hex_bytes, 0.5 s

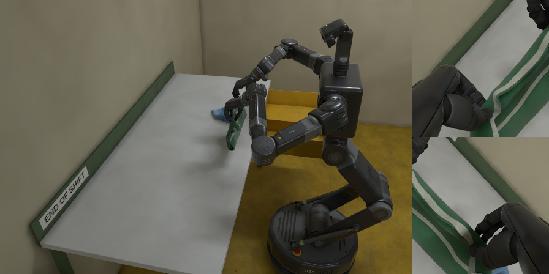R 144 897 1678, -14 99 -1, -99 -14 -3, 9, tips 18 36 124, 22 60 126, 4 59 125, -13 54 122, -28 54 109. L 91 898 1495, -11 99 8, 82 14 -55, 3, tips 17 -33 125, 16 -53 126, 3 -50 127, -13 -47 121, -27 -49 109. Base. Camera 1932, -3 56 83, 100 5 0

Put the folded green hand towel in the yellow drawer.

8087F87F97FF7FE800FFF8008008008008008008008008008008008008008008007FF80B7F9802801800FEF8008008008008008008008008008008008008008008006D559180B
